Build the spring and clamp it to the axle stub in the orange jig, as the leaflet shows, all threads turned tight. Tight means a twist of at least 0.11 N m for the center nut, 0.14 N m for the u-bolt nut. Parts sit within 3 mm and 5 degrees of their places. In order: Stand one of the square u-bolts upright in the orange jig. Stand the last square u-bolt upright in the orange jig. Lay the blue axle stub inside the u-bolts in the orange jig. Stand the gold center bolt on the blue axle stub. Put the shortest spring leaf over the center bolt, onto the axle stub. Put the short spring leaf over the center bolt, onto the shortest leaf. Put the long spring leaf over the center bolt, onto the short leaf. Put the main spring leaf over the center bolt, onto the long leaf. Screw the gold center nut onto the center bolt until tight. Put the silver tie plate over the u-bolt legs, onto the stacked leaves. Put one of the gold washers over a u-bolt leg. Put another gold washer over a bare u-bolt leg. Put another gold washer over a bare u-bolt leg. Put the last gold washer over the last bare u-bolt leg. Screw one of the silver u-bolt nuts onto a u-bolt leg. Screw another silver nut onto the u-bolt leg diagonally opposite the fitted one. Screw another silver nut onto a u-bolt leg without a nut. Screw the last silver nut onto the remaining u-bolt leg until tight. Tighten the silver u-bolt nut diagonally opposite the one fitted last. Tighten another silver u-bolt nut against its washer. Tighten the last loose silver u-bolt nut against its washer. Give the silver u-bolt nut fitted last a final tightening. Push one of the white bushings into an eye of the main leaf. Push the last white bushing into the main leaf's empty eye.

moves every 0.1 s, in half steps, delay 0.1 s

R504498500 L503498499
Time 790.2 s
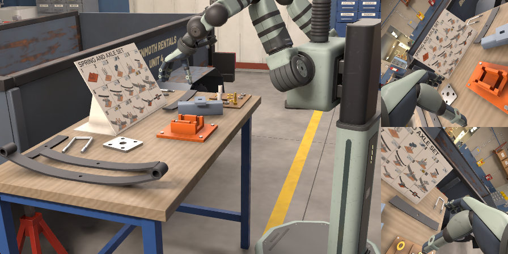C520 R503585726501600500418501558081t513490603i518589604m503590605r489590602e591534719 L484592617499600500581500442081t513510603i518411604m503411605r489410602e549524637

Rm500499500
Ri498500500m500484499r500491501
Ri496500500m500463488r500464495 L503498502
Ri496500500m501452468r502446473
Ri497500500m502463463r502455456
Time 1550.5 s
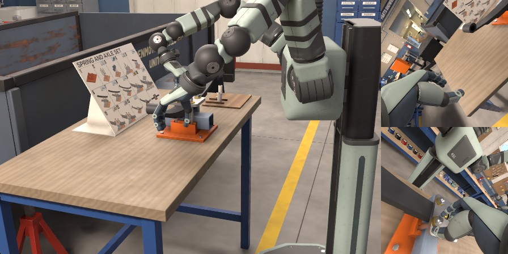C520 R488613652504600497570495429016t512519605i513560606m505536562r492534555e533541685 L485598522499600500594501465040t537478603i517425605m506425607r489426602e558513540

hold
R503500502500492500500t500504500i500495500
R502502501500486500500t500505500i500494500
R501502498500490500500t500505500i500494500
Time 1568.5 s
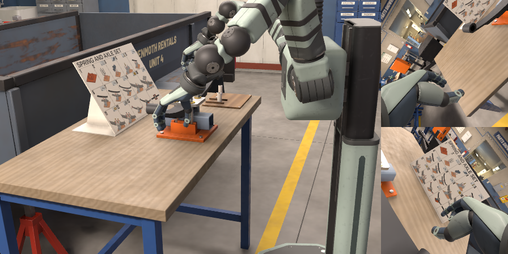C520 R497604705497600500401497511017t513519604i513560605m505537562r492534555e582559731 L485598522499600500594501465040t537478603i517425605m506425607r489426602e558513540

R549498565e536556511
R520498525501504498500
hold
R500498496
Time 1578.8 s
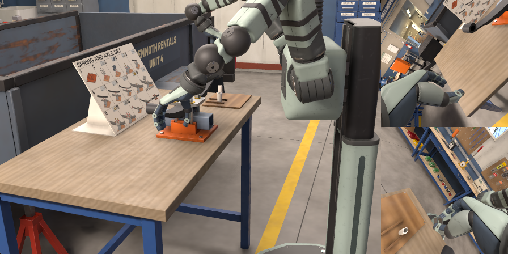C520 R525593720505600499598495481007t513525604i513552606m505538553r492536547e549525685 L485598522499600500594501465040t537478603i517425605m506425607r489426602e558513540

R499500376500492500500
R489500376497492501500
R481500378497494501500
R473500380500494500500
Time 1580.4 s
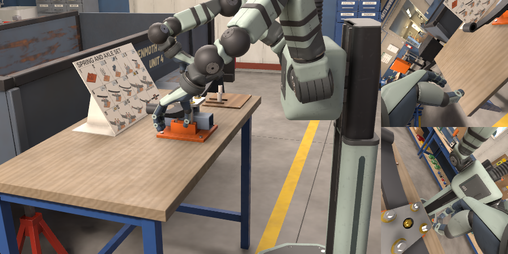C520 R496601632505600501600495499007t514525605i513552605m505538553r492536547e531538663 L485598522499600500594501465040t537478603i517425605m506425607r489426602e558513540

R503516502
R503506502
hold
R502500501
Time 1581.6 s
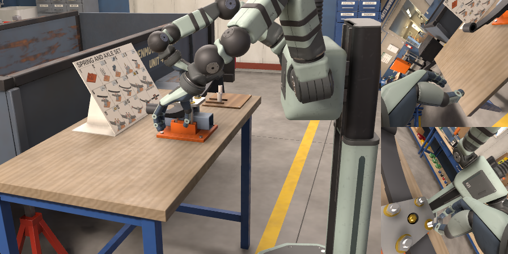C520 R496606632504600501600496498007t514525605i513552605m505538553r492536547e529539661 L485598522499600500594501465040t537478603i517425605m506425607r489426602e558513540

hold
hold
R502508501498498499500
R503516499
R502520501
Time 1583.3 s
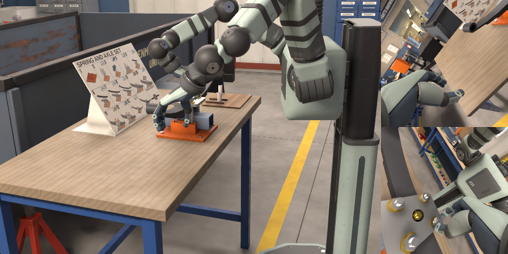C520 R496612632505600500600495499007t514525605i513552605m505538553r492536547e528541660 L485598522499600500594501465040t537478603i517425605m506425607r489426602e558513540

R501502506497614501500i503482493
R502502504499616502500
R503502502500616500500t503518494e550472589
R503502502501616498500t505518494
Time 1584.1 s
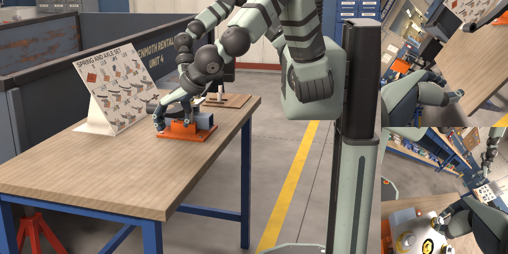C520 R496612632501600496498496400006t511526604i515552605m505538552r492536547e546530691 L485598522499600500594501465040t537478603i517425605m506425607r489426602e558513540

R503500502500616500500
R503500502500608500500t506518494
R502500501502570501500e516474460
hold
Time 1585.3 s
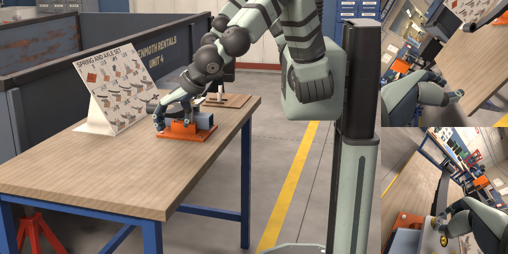C520 R496612632499600498422498437009t513524605i515554606m505538552r492536547e557521688 L485598522499600500594501465040t537478603i517425605m506425607r489426602e558513540

R500494504499396502500t500497500i500502500
R501496503499392502500t500494499i500505499m500499503r500499502
R502498501500390500500i499506500m500499506r500498505
R503500499500390500500t500497500i498504500m500498506r500498507
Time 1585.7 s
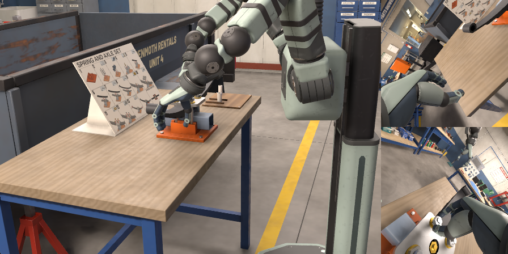C520 R496611632500600497480497402013t513522605i515556606m505538553r492536547e550529693 L485598522499600500594501465040t537478603i517425605m506425607r489426602e558513540

R503502499498392499500i498501500m500499506
R502502501498392499500t500501501m500500504r500500504
R503504502500392500500t500501500m500501503
R503506502500400500500m500500502
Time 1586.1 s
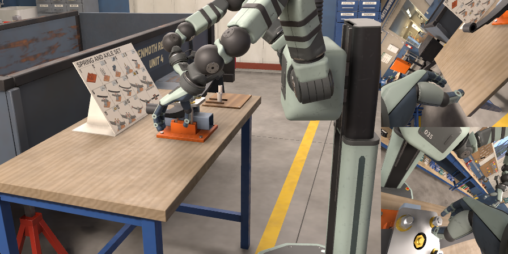C520 R496611632503600496548495412017t512518604i513560605m505536560r492534553e537535682 L485598522499600500594501465040t537478603i517425605m506425607r489426602e558513540

R504504500500432500500m500500501r500500501
R503502502500468500500m500500501
R503500502500488500500
hold
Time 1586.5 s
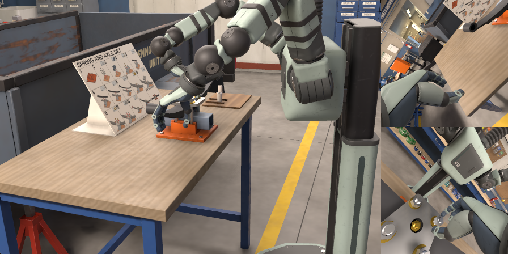C520 R495612632505600498590495456016t513519604i513560605m505536562r492534555e530539671 L485598522499600500594501465040t537478603i517425605m506425607r489426602e558513540

hold
hold
hold
hold
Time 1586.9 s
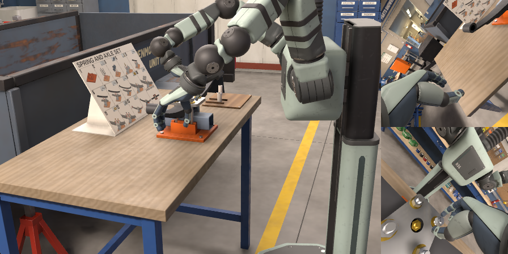C520 R496612632505600498590495458016t513519604i513560605m505537562r492534555e530539670 L485598522499600500594501465040t537478603i517425605m506425607r489426602e558513540

R503500502502492501500t500503500i500497500
R503500502502484501500t500505500i500495500
R503500502502486501500
Rt500504500i500495500
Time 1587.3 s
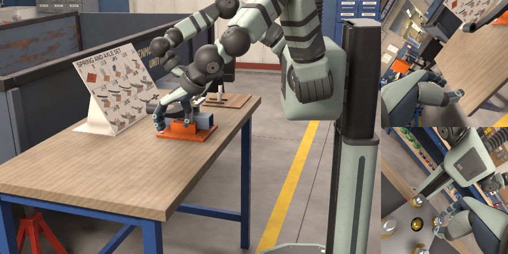C520 R496612632505600499593495463013t513521604i513558605m505537562r492534555e530539669 L485598522499600500594501465040t537478603i517425605m506425607r489426602e558513540

R503498502500500500500t500504500i500495500
R503498502500504500500t500504500i500495500
R502500501499512502500t500502499i500497499
R502500501499524502500t501509497i502491497m500500498r500500499
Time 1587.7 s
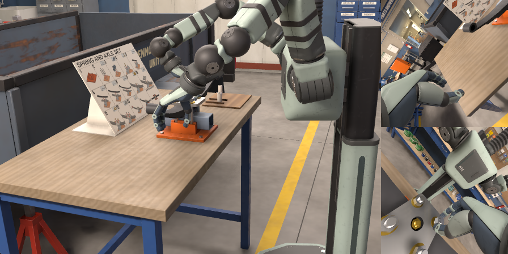C520 R496612632505600499593495464008t513525605i513554606m505537562r492534555e530539668 L485598522499600500594501465040t537478603i517425605m506425607r489426602e558513540

R503498502500558500500t502516495i503484494m500500497r500500497
R502498504500592500500t502518494i503482493
R502498504499610502500t502518494m500500497
R503498502499614502500m500500497r500500498e557472582
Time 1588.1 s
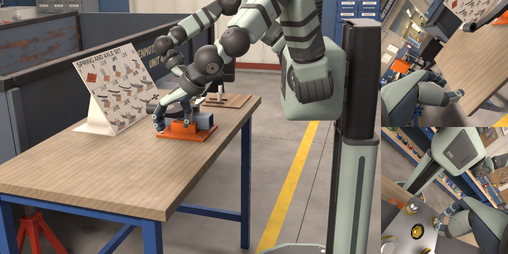C520 R496613632504600498572496430006t512526604i514552605m505537560r492534553e534536677 L485598522499600500594501465040t537478603i517425605m506425607r489426602e558513540

R503498502499614502500t503518494r500500498
R503498502499614502500m500500497r500500498
R503500499499614502500
R503500499500612500500t504518494m500500497r500500498
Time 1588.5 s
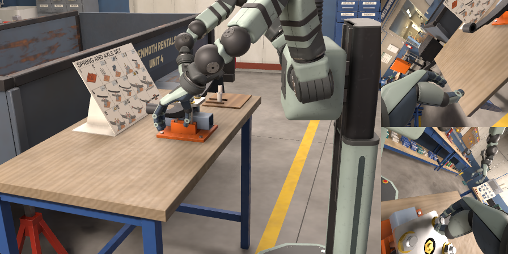C520 R496613632501600497496497400006t511526604i513552605m506537557r492534551e547530692 L485598522499600500594501465040t537478603i517425605m506425607r489426602e558513540

R502498501500614500500
R500498500501606503500
R500498500501568503500m500501498r500501498
hold
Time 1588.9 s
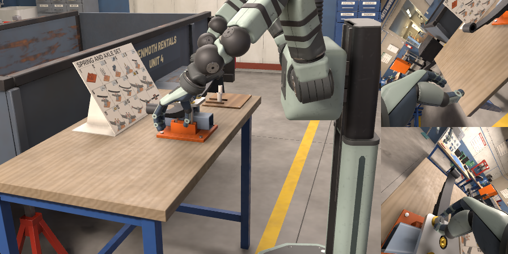C520 R496613632498600498425498434006t512526604i513552605m506537554r492534549e556522688 L485598522499600500594501465040t537478603i517425605m506425607r489426602e558513540

hold
hold
Rr500501499
hold
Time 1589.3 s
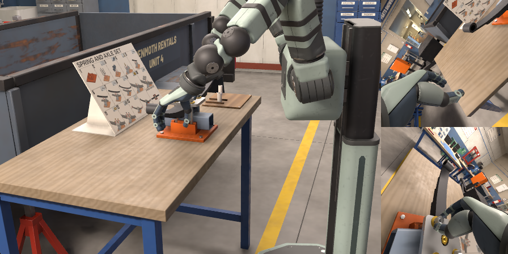C520 R496613632498600499418497443006t512526604i513552605m506538553r492535548e557520685 L485598522499600500594501465040t537478603i517425605m506425607r489426602e558513540

hold
R503498499
hold
R503498499
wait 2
Rt501509497i501491497
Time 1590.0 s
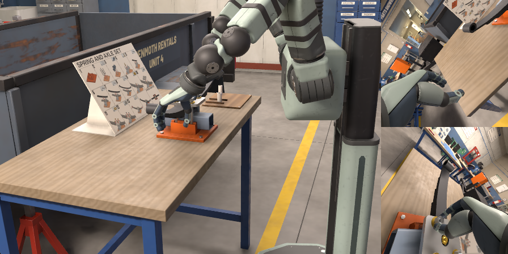C520 R496613632498600499418498443006t513526604i513552605m506538553r492536547e557520685 L485598522499600500594501465040t537478603i517425605m506425607r489426602e558513540

R503496499500498500500t500501500i500499500
R503494499500494500500t500499500i500501500
R502492501500484500500
R502492501500450500500t500499500i500501500
R501494503500414500500i500501500
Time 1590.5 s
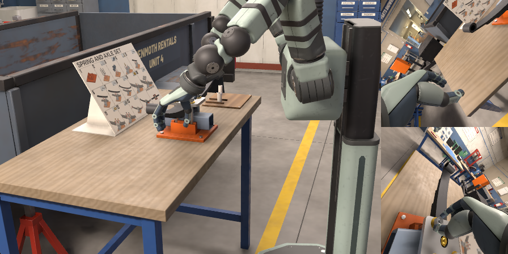C520 R496612632498600499421498438009t512524605i513554605m506538553r492536547e557521687 L485598522499600500594501465040t537478603i517425605m506425607r489426602e558513540

R500496504498396499500t500495500i500505500
R500498504498392499500t500495500m500500502r500499504
R502498501500390500500m500498506
R503498499500390500500m500498507r500499504
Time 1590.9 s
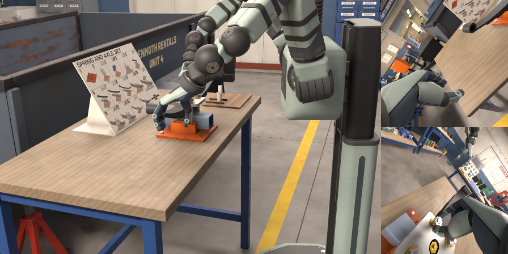C520 R496611632500600497479497402014t512521605i513558605m506538553r492536547e550528693 L485598523499600500594501465040t537478603i517425605m506425607r489426602e558513540

R504500500500392500500t501500500m500499506r500499505
R504502500500392500500m500501505
R504506500501392498500r500499504
R503508499501398498500m500500502
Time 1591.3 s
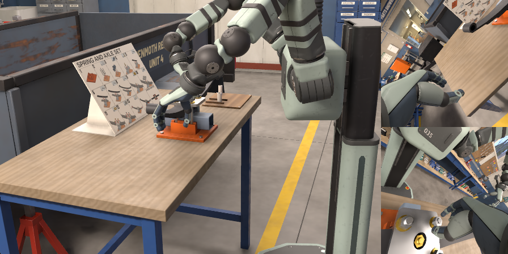C520 R496611632502600497547496412016t512519605i513559605m506536560r492534552e537534682 L485598522499600500594501465040t537478603i517425605m506425607r489426602e558513540

R502504501500432500500
R503500502500468500500
R505500503500488500500
R505500503
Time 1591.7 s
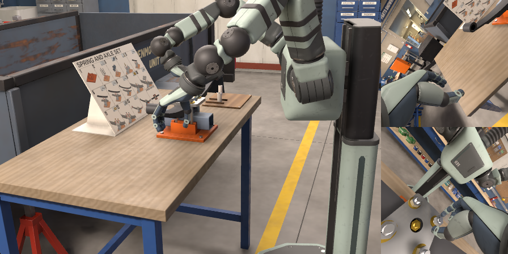C520 R495612632504600498589496454016t513519605i513559605m506536562r492533555e530539671 L485598522499600500594501465040t537478603i517425605m506425607r489426602e558513540

hold
hold
hold
hold
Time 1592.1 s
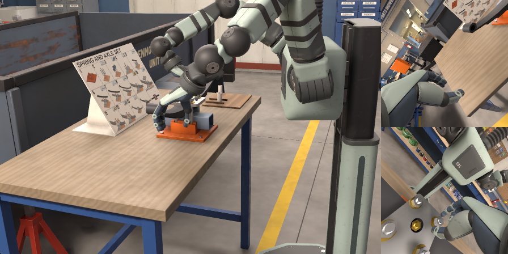C520 R496612632504600498590495457016t513519605i513559605m506536562r492533555e530539670 L485598522499600500594501465040t537478603i517425605m506425607r489426602e558513540

hold
hold
R502500504
hold
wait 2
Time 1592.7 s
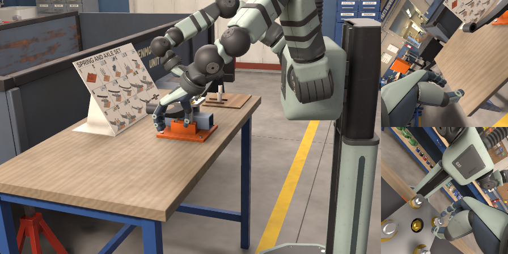C520 R496612632504600498590495457016t513519605i513559605m506536562r492533555e530539670 L485598522499600500594501465040t537478603i517425605m506425607r489426602e558513540

R502500504500492500500t500504500i500497500
R502500504500484500500t500506500i500495500
R503500502500488500500
Rt499505500i500495500
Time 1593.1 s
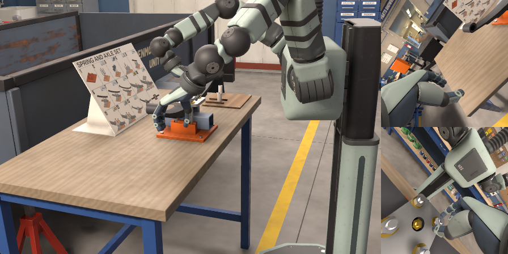C520 R496613632504600498592495462012t513522605i513557605m506536562r492533555e530539669 L485598522499600500594501465040t537478603i517425605m506425607r489426602e558513540

Rt499505500i500495500
R502500501500504500500t500501500i500498500
R502500501500510500500t501507498i501493498m500500499r500500499
R502500501500522500500t502514495i503486495m500500498r500500498
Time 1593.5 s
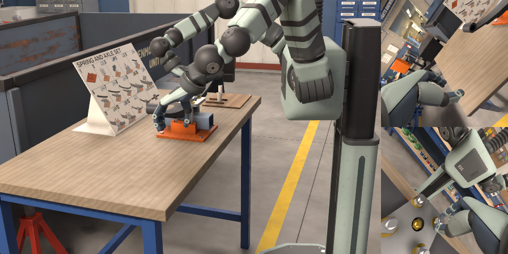C520 R496613632505600499592495462007t513525605i513554606m506536562r492533555e530539669 L485598522499600500594501465040t537478603i517425605m506425607r489426602e558513540

R503500502500558500500t502519493i503482493m500500497r500500497
R503500502499594502500
R503498502499610502500t502519493i502482493m500500497r500500498e547472585
R503498502500612500500r500500498
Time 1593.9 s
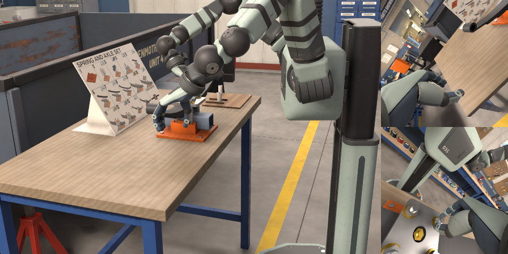C520 R496613632504600498571496429005t513527604i513552605m506536560r492534553e534536678 L485598522499600500594501465040t537478603i517425605m506425607r489426602e558513540

R502498501500612500500m500500497r500500498
R501498498501614503500
R502498501501614503500m500500497r500500498
R502498501499612502500
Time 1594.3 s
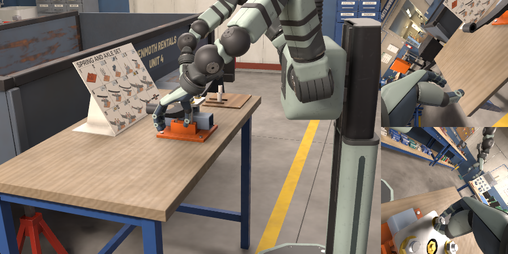C520 R496613632501600497485498401005t512527604i513553605m506536556r492534551e546530692 L485598522499600500594501465040t537478603i517425605m506425607r489426602e558513540

R500500500500612500500
R500500500500606500500m500501498r500501498
R500498500501568503500
hold
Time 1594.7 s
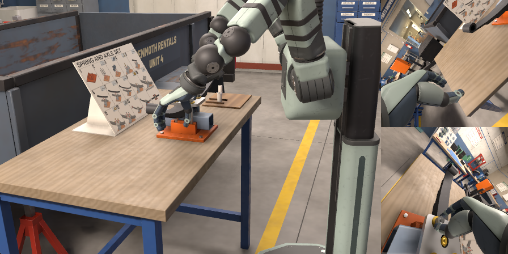C520 R496613632498600499421498439005t512527604i513553605m506537554r492534548e556522688 L485598522499600500594501465040t537478603i517425605m506425607r489426602e558513540

hold
Rt503518493r500501499
Rt502514496i502486496
Rt500505499i501495499r500501500
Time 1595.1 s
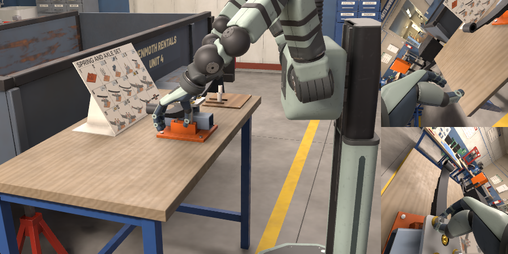C520 R496613632498600499418498443006t513527604i513553605m506537553r492535547e557520685 L485598522499600500594501465040t537478603i517425605m506425607r489426602e557513540

R502498501498498499500t499500500i500501500r500499501
R501496503498494499500t499500500
R501494503500484500500t499500500i500501500
R502492501500450500500t500499500e490526541
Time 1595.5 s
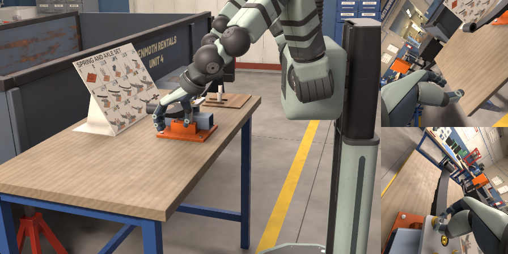C520 R496613632498600499420498440008t513525605i513554605m506537553r492534548e556520686 L485598522499600500594501465040t537478603i517425605m506425607r489426602e558513540

R502490501500414500500t500497499i500503499
R502494504500394500500t500494499i500505499m500499503r500500502
R501498503500390500500i500506499m500500505r500499504
R502500501500392500500t500497500i500503500m500499506r500499505
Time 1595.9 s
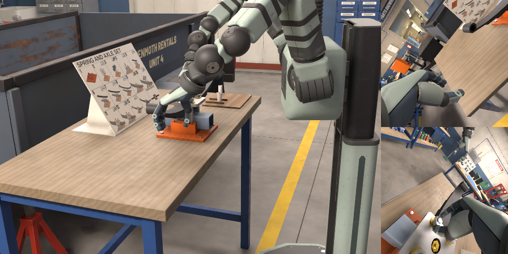C520 R496611632500600498470498405013t512521604i513558605m506537555r492534549e552527694 L485598522499600500594501465040t537478603i517425605m506425607r489426602e558513540

R503498499500392500500i500500501m499500505r500500505
R503500499500392500500m499500504
R503502499501392498500r500500502
R504504500501392498500m500500502
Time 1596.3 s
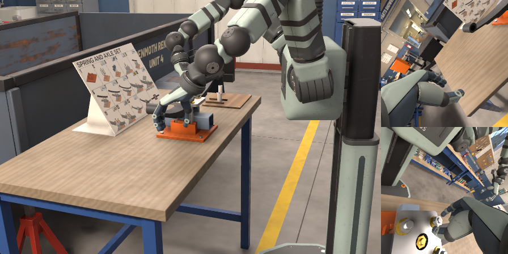C520 R495611632502600497538497408016t512519604i513560605m505536560r492534554e540533686 L485598522499600500594501465040t537478603i517425605m506425607r489426602e558513540

R504506500501398498500r500500501
R503506502498430499500
R503502502500466500500
R504500505500490500500
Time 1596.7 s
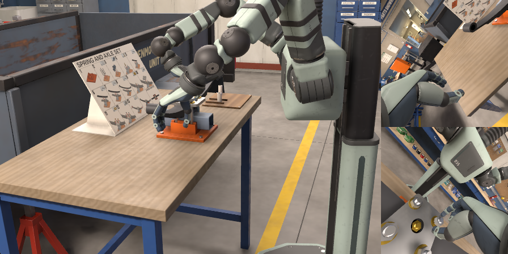C520 R495613632504600498589495455016t512519604i513559606m505536562r492534555e531538671 L485598522499600500594501465040t537478603i517425605m506425607r489426602e558513540

R505498503500498500500
hold
hold
hold
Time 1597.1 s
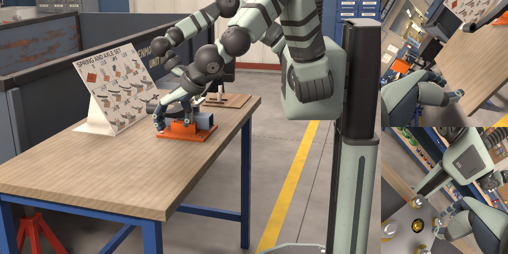C520 R496613632504600498590496457016t512519604i513559606m505536562r492534555e530539670 L485598522499600500594501465040t537478603i517425605m506425607r489426602e558513540

R503500499500496500500t500503500i500495499
R504502500500490500500t500504500i500494499
Rt500504500i500494500
Rt500504500
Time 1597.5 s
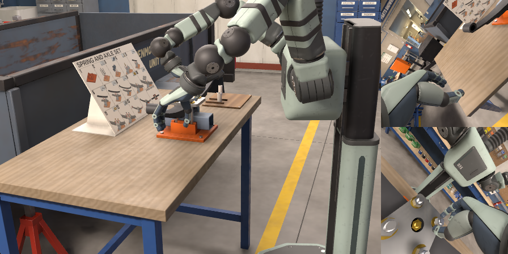C520 R496613632504600499592495460012t512521604i513556605m505536562r492534555e530539669 L485598522499600500594501465040t537478603i517425605m506425607r489426602e558513540

R502498501500502500500t500503500i500496500
R502498501500504500500t500501500i500495500
R502500501500510500500t500502500i500496499
R503500502500522500500t501509498i502490497m500500499r500500498
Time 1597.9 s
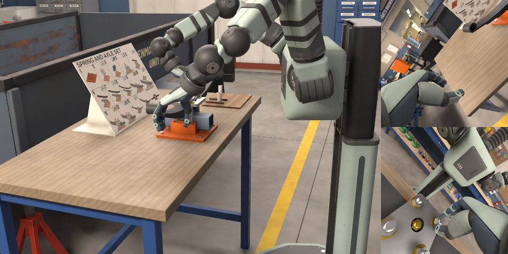C520 R496613632505600499592495460008t512524604i513553606m505536562r492534555e530539669 L485598522499600500594501465040t537478603i517425605m506425607r489426602e558513540

R503500502500558500500t502517495i503484494m500500497
R502500501499592502500t502519493i503483493r500500497
R503498502499608502500t503520493i503483493m500500497
R503498502500610500500t503519494i503482493m500500497r500500498e555476578
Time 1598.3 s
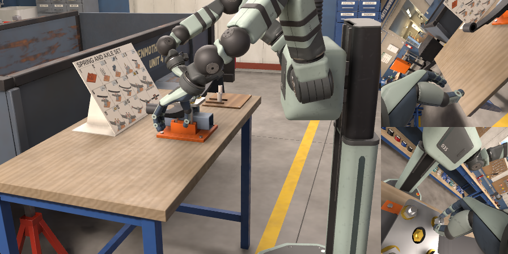C520 R496613632503600497561496421006t512525604i513551605m505536560r492534553e534536678 L485598522499600500594501465040t537478603i517425605m506425607r489426602e558513540

R502498501500612500500r500500498
R502500501500612500500m500500497r500500498
R502500501501612503500
R503500499502610501500t507518494m500500497r500500498
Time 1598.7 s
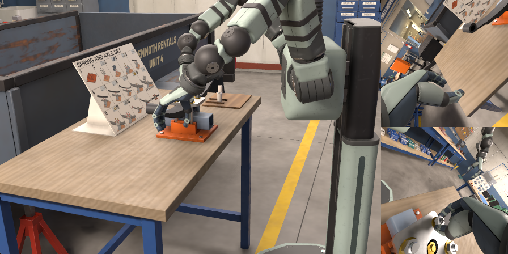C520 R496613632502600497494497400005t510526604i517551606m505537557r492534551e546530692 L485598522499600500594501465040t537478603i517425605m506425607r489426602e558513540

R503500499502610501500
R500500500499604502500
R500498500499566502500t508517494i499481492m500501499r500501498
hold
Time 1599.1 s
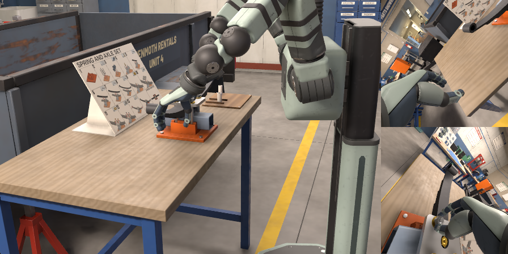C520 R496613632498600498425498434005t510526604i518551606m505537554r492534549e556522689 L485598522499600500594501465040t537478603i517425605m506425607r489426602e558513540

R502498501500504500500t508518494m500501499
hold
Rt507519493r500501499
R503500499
